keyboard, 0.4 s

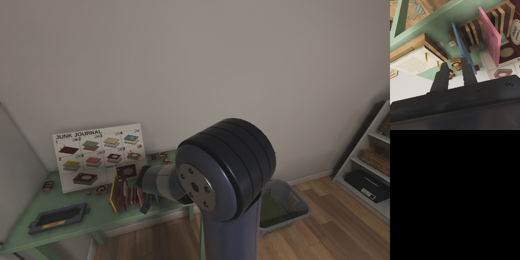R -156 555 440, -9 83 55, -99 -5 -10, 25. Base. Camera 696, 0 53 85, 100 0 0

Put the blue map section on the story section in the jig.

> a11 f2 s10 i3 q8 l2
